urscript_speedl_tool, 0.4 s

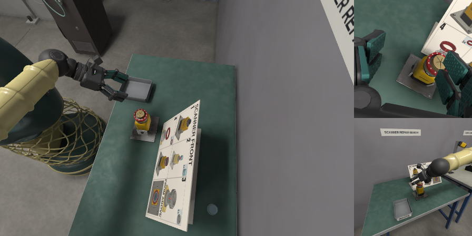R -210 574 423, 76 64 7, 11 -3 -99, 82. Camera 813, 1 89 45, 100 -2 0

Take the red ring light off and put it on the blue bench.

speedl(in_tool([0.033, 0.180, 0.106, 0.00, -0.08, 0.09]), a=5)
rq_move(69)
